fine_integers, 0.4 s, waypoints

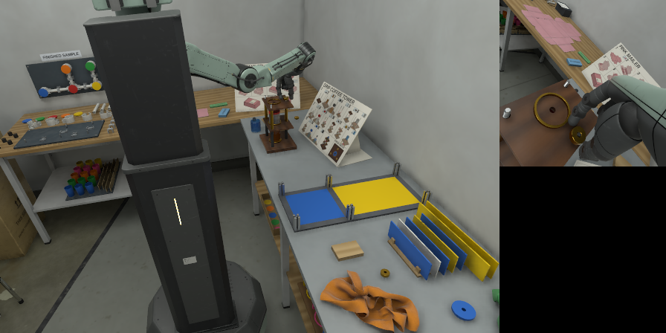R 485 -561 263, 0 0 -100, 94 34 0, 7, tips 2 37 149, 39 72 151, 8 54 85, -13 50 74. Base. Camera -1051 -116 885, 83 -13 -54, -19 -98 -7
48451,-56081,26283,-18085,-25658,-14,661,163,3703,14906,3894,7165,15060,782,5383,8451,-1331,4968,7431,0,0,0

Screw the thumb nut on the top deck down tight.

48448,-56081,26284,-18087,-25657,-15,0,1147,4635,14854,3238,6184,14872,782,5376,8367,-1333,4966,7442,-15,0,1
